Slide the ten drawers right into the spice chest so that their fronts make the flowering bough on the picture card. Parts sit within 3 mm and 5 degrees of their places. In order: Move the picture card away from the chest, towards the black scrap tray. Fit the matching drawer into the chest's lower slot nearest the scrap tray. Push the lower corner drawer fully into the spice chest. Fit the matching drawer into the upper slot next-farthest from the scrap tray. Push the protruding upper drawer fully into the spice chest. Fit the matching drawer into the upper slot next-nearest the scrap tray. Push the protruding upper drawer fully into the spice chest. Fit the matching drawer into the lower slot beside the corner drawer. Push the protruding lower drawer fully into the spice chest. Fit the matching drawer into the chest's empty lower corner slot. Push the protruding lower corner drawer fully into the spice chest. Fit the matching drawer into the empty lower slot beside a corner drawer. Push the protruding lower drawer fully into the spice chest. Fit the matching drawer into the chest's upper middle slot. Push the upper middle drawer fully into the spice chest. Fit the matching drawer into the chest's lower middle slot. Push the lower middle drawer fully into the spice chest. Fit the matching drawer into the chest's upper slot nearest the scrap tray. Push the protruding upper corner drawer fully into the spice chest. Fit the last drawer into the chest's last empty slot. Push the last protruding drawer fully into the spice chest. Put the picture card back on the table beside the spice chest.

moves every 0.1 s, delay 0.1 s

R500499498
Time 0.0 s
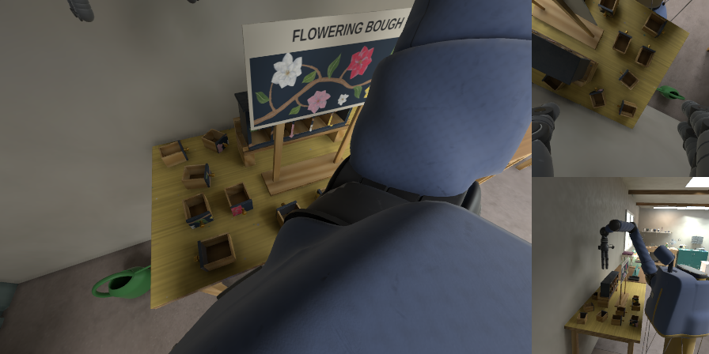C553 R444514355500600500428500430152t500408677i515590678m485590678e555437353

R500498498
R500495498e501497502
R500491498e501493502
R500487498e501489502
R500483498e501486502
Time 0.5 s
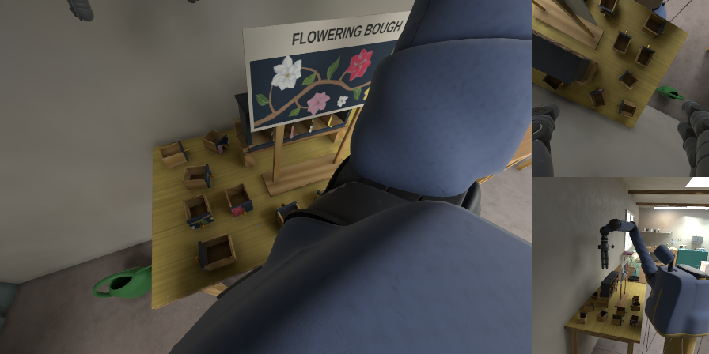C553 R444514355500600500428500430152t500408677i515590678m485590678e555436352

R500479498e501482502
R500476498e501480501
R500473498e500479499
R500475498e500479499
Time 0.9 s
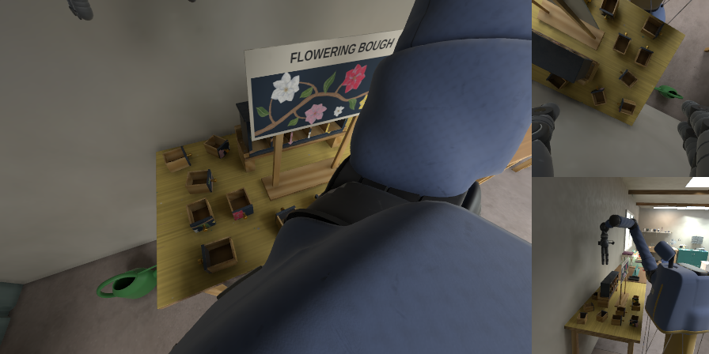C553 R444514355500600500428500430152t500408677i515590678m485590678e555436352

R500477497e501480501
R500478498e501481502
R500478498e501481502
R500478498e501481502
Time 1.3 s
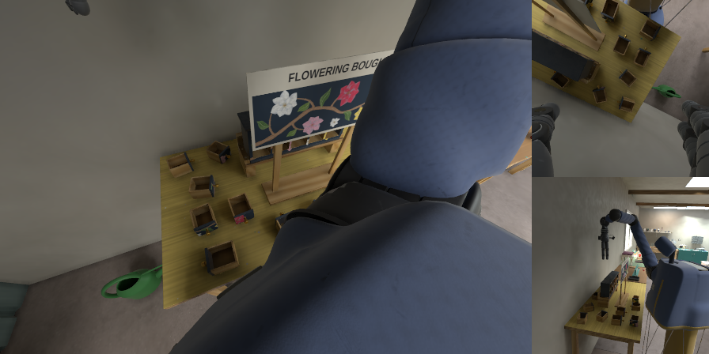C553 R444513355500600500428500430152t500408677i515590678m485590678e555436351

R500479498e501481503
R500478498e501481502
R500479498e501481502
R500480498e501482503
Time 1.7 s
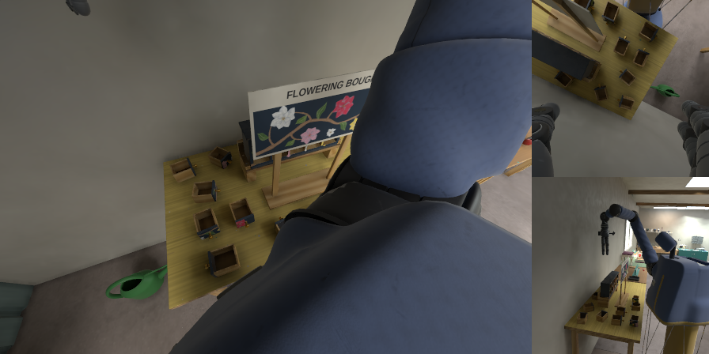C553 R444513355500600500428500430152t500408677i515590678m485590678e555436351

R500478498e501481502
R500478498e501481502
R500479498e501481502
R500480498e501482503
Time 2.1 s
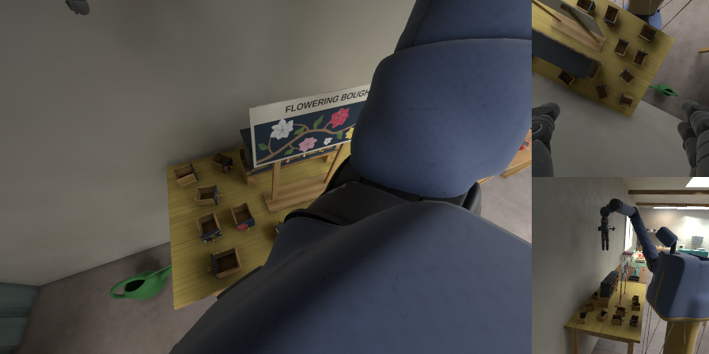C553 R444513354500600500428500430152t500408677i515590678m485590678e555436351

R500477497e501481502
R500478497e501481502
R500479498e501481502
R500478498e501481502
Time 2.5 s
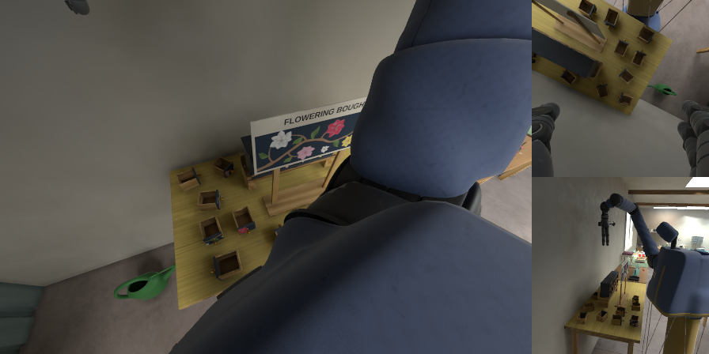C553 R444513354500600500428500430152t500408677i515590678m485590678e555436351

R500477498e501480502
R500477498e501480502
R500478498e501480502
R500479497e501481503
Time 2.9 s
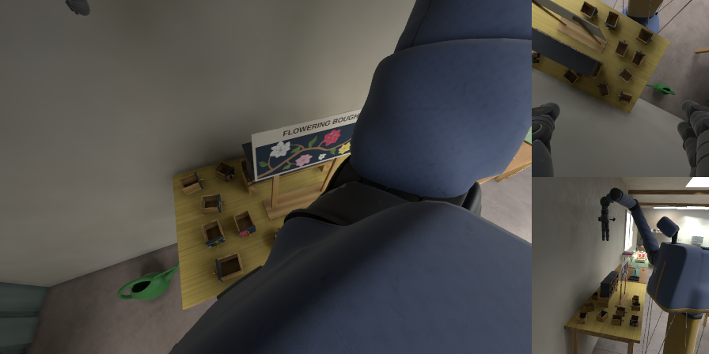C553 R444513354500600500428500430152t500408677i515590678m485590678e555436351

R500478497e501481502
R500478498e501481502
R500477498e500481502
R500479498e501481503
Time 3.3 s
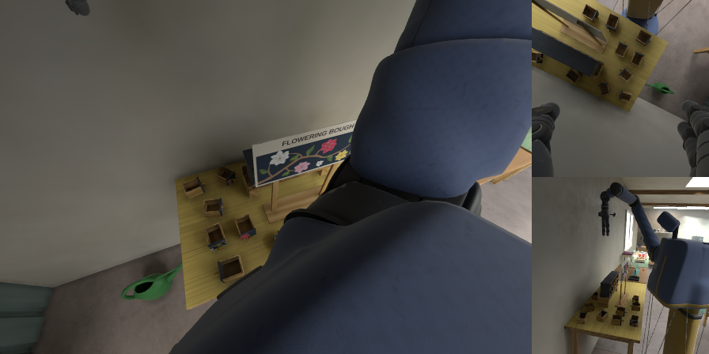C553 R444513354500600500428500430152t500408677i515590678m485590678e555436351

R499479497e501481503
R500478497e501481502
R500480498e501482503
R500483498e501483505
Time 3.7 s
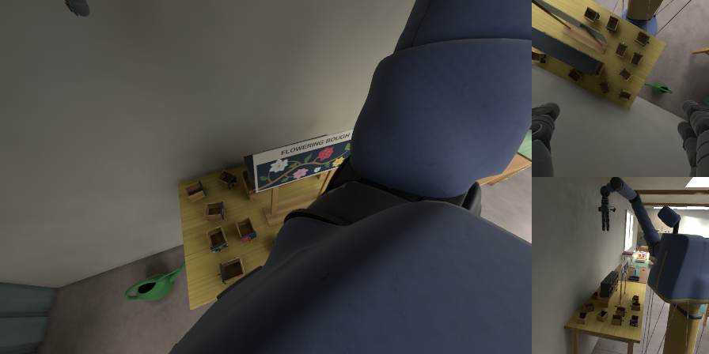C553 R444513354500600500428500430152t500408677i515590678m485590678e555436351

R500487498e501487506
R500491498e501493504
Re501498502
hold
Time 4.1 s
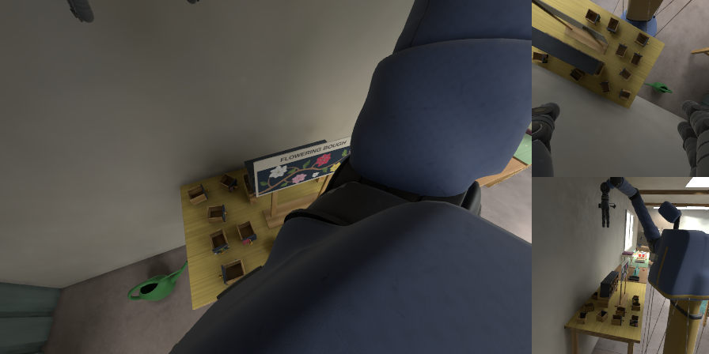C553 R444515355500600500428500430152t500408677i515590678m485590678e555437353

hold
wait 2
R501498498500499501500
R503499499500497501500
R506499501499496502500e512504502
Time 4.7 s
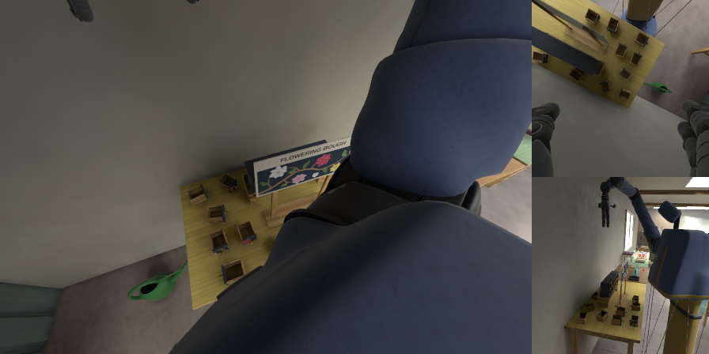C553 R444514355500600500429500430152t500408677i515590678m485590678e555437353

R507499502498495503500e517505502
R509500502498494503500e521507503
R511501503498492504500e523509504
R512501503498490505500e527511504
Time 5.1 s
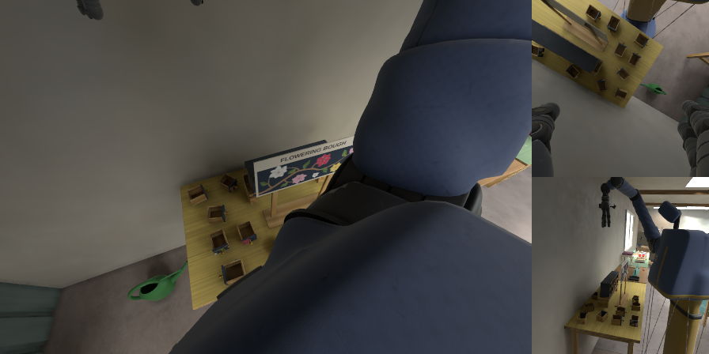C553 R447515356496600497434495425152t500408677i515590678m485590678e562438353

R513501503498489506500e531512504
R514502503497488506500e533514505
R515503503497487507500e535517505
R515505502497485508500e538520505
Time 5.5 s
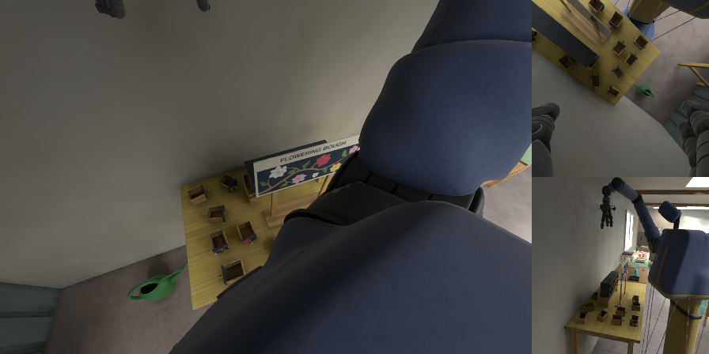C553 R453516358489599492448487415152t500408677i515590678m485590678e574443354

R516505500497484509500e539522505
R516506498497483510500e540525505
R515506497498483511500e540528505
R515507495498482512500e540530505
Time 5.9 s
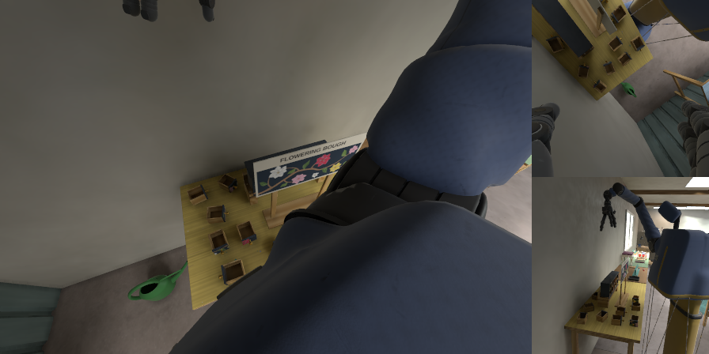C553 R458519359480597485469479407152t500408677i515590678m485590678e589452355

R514507493498481512500e539532506
R513508491498481513500e537534507
R511508489498480514500e536537507
R510507487499480515500e534538507
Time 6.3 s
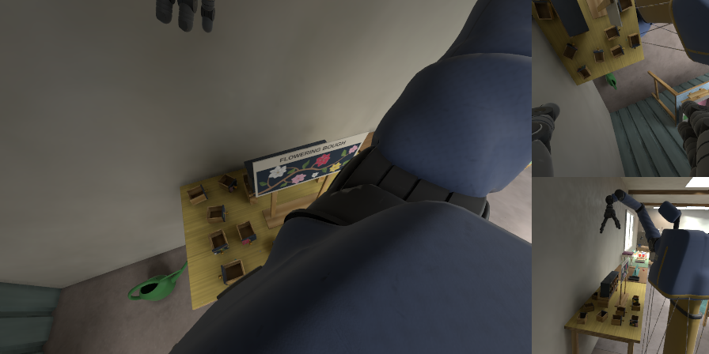C553 R464523357468591473504472404152t500408677i515590678m485590678e605464358

R509507485499481515500e532540507
R508506483499481515500e529540507
R507506482500481515500e527541508
R506504482500482516500e523540507
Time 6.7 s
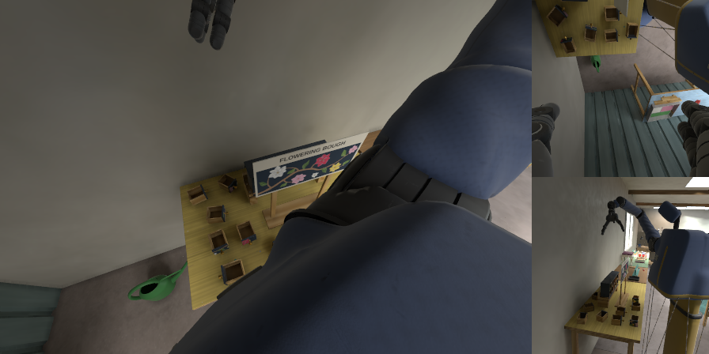C553 R468527351458582460538476411152t500408677i515590678m485590678e617479360

R506504481500483515500e521540508
R505503480500483515500e518539508
R504503480500484515500e515538508
R503502481500486514500e513537508
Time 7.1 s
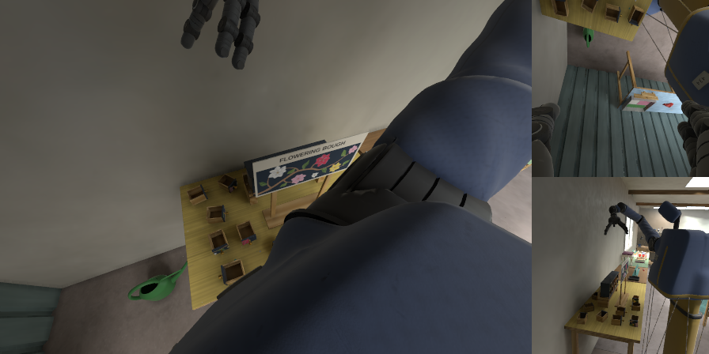C553 R470528344453573450562486422152t500408677i515590678m485590678e625494363

R503501482500487513500e511535508
R503500483501488512500e509533507
R503500484501490511500e507531506
R502499486500491509500e506526506
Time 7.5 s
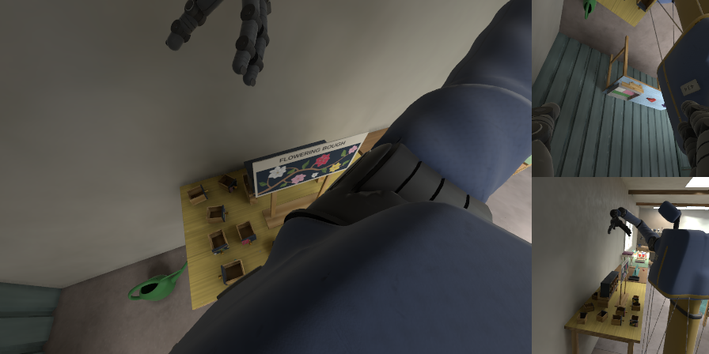C553 R472529336451562439579503439152t500408677i515590678m485590678e629506366

R501498489500493507500e504522506
R501499490500495506500e504521504
R501499492500496504500e503518504
R500499495500498502500e501513503
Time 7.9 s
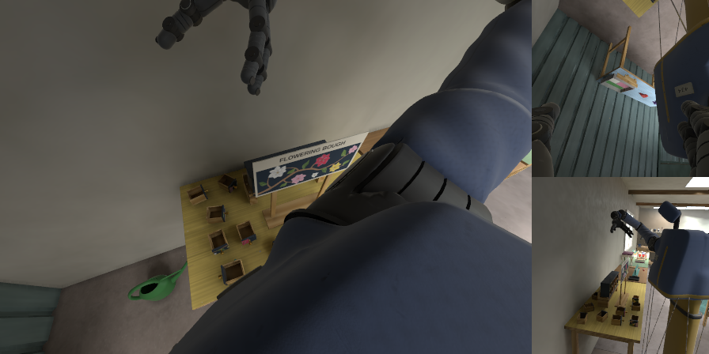C553 R473529331450557434584513448152t500408677i515590678m485590678e630512367

hold
hold
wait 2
R500498496
R499497495
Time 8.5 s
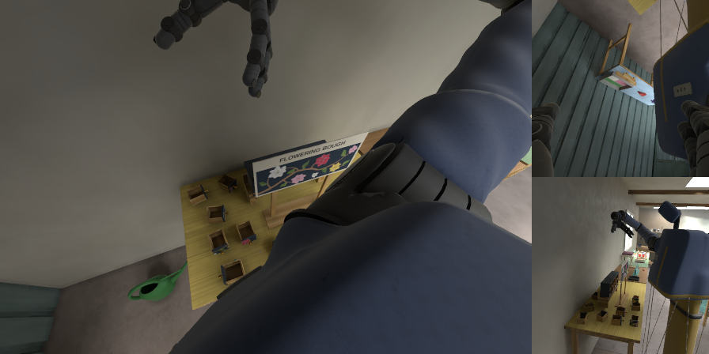C553 R473529331451556433585515450152t500408677i515590678m485590678e630513368

hold
hold
hold
B499501497
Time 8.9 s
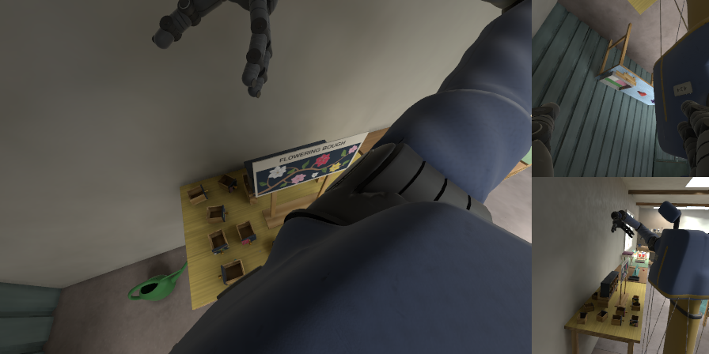C553 R473529330451556433585515449152t500408677i515590678m485590678e630513368

B497505488
B493511476
B490516464
B487521453
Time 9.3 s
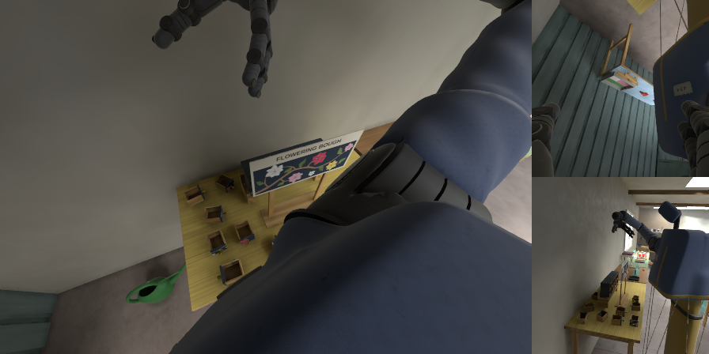C553 R473529329451555433585514449152t500408677i515590678m485590678e630513366

B485525443
B483529435
B482532429
B481534425
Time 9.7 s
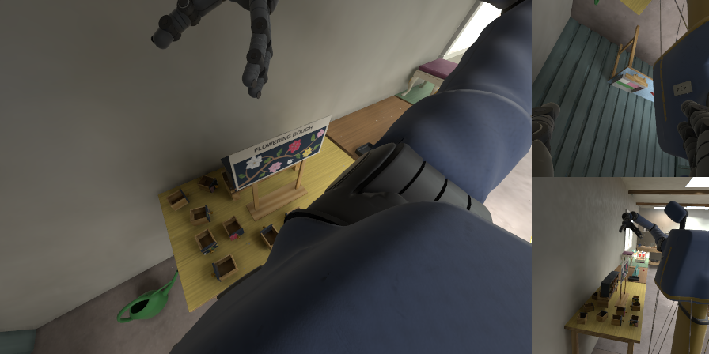C553 R473529329451555433585515450152t500408677i515590678m485590678e630513367

B480534423
B480534423
B481534425
B481532428
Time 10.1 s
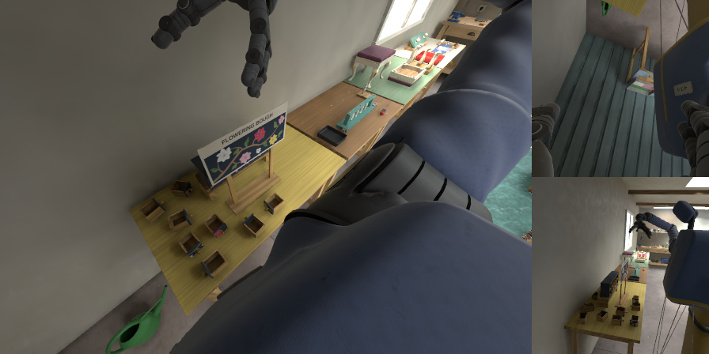C553 R473529330451555433585515449152t500408677i515590678m485590678e630513368

B483529435
B485525443
B488521453
B490516463
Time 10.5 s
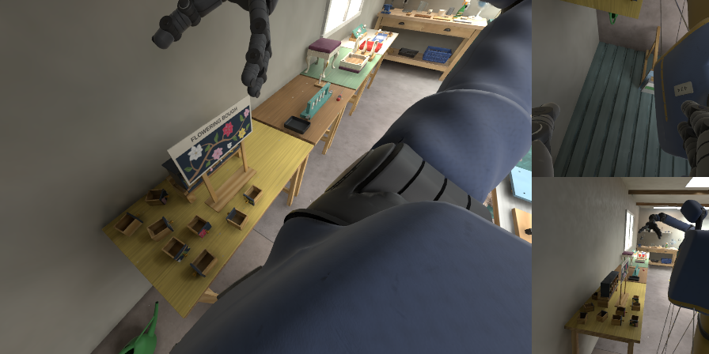C553 R473529330450555433585515449152t500408677i515590678m485590678e629514369

B493511475
B497505488
hold
hold
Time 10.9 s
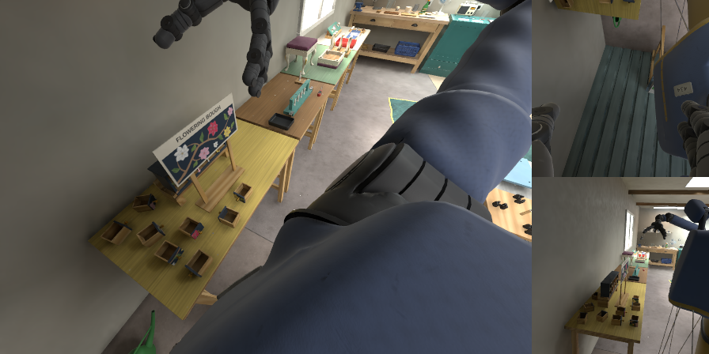C553 R473529330450556433585515449152t500408677i515590678m485590678e630514369

hold
hold
hold
hold
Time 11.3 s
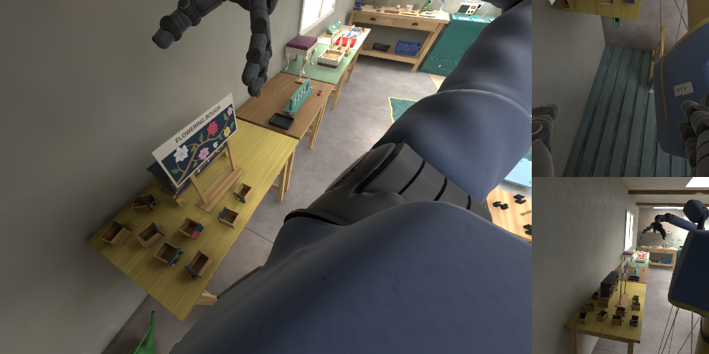C553 R473529330451556433585514449152t500408677i515590678m485590678e630513367

hold
hold
R499499498
hold
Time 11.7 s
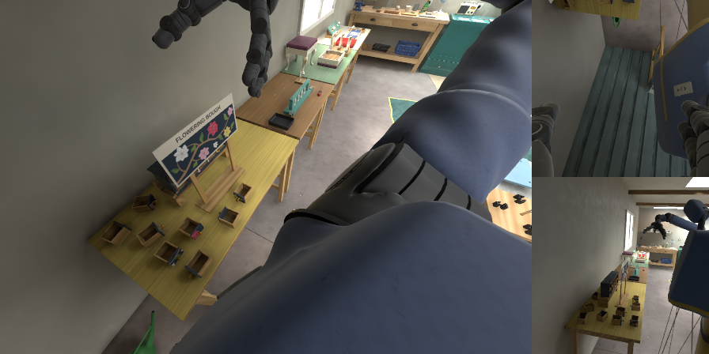C553 R473529330451556433585515449152t500408677i515590678m485590678e630513368

hold
R499498498
R499499500
R500499501500501501500
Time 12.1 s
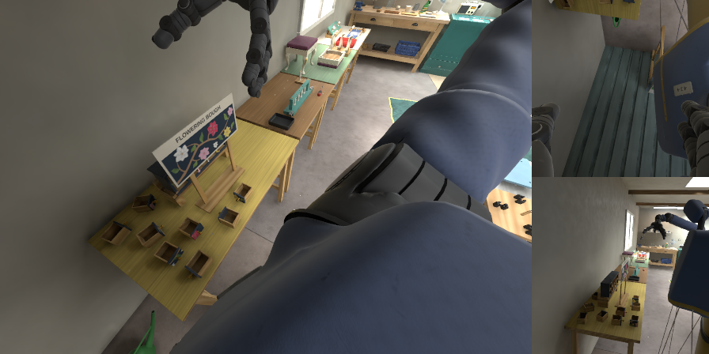C553 R473529330451556433585515449152t500408677i515590678m485590678e630513368

R500499501
R500499502
R499499502499501500500e503509500
R498499502499501501500e504513501
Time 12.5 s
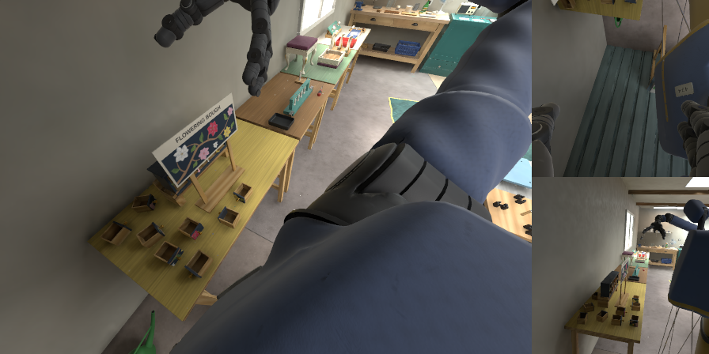C553 R473529332449555433584515449152t500408677i515590678m485590678e630515368

R499499503499501501500e504515502
R499499505500502501500e503515502
R499500505500502501500e503516502
R499500505499502501500e503517502
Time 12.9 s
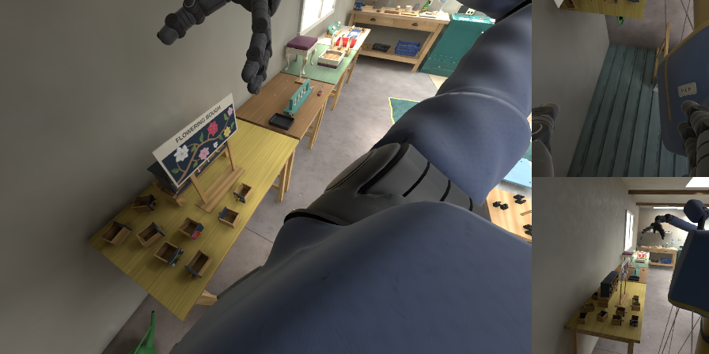C553 R473529334447553434583516446152t500408677i515590678m485590678e631518368

R499500506499501502500e503517502
R498500507499501502500
R498500507499502501500
R498501507499502501500e502518503
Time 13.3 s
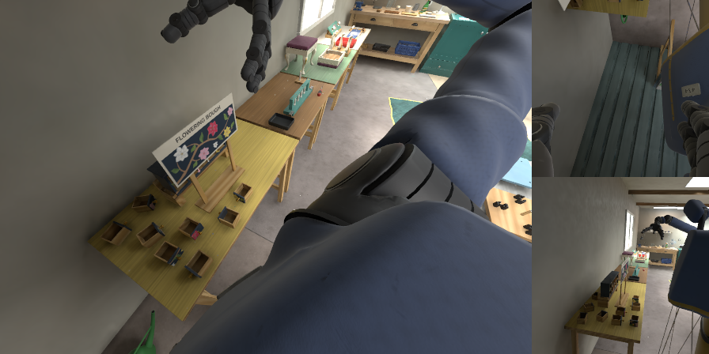C553 R472530338445550434582517445152t500408677i515590678m485590678e632522369

R498501508499502502500e501518502
R497501508499502502500
R497502508499502501500
R497503509499502501500e500517503
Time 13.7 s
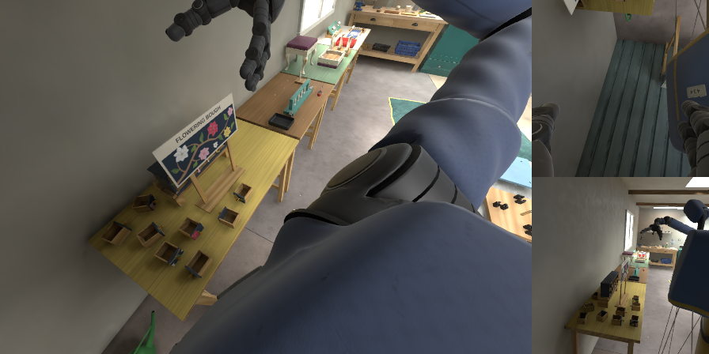C553 R472531342441547434579518442152t500408677i515590678m485590678e632527370

R496502509499502502500e500518503
R495502509499502502500e499520505
R495503509498501501500e496518506
R494503509498501501500e498515505
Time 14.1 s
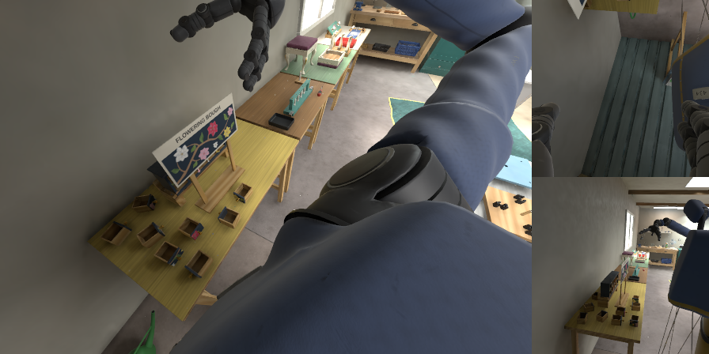C553 R471533347439544435577518439152t500408677i515590678m485590678e632534372

R493504509499501501500e498511504
R493504509499501501500e499510504
R492505509499502501500e498510503
R491504509499501502500
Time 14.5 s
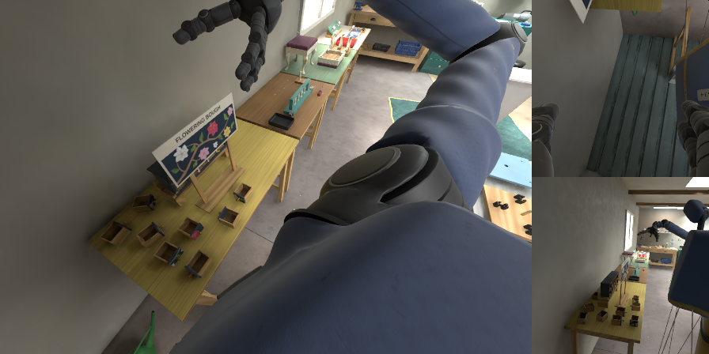C553 R469536352437541434576518438152t500408677i515590678m485590678e630542375

R491505509499501501500
R492507508499501500500
R491507507499501500500
R490507507499501501500e498503502
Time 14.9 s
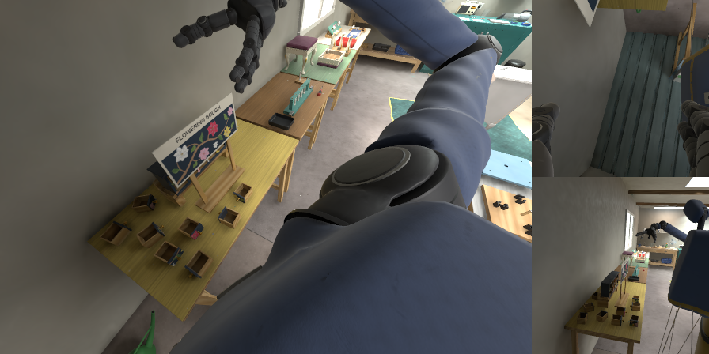C553 R466539356435539434575518436152t500408677i515590678m485590678e626548378

R489507507499500501500e497503503
R489508506e496501505
R487508506e492503507
R485510506499500499500e489505508
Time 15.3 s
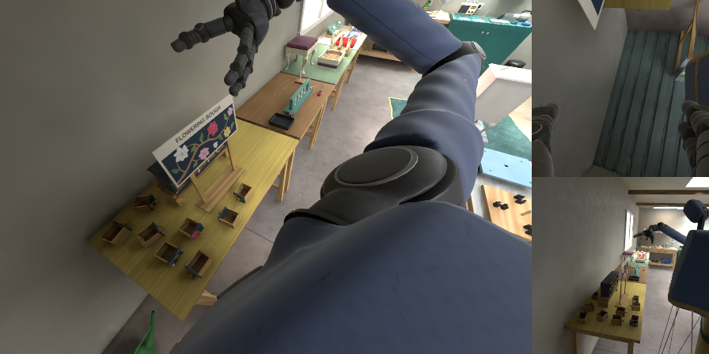C553 R462542359435537434575518436152t500408677i515590678m485590678e622553381

R485511506499500499500e490505508
R486510504500499499500e490501507
R487509502
R486509502501499499500e488502508
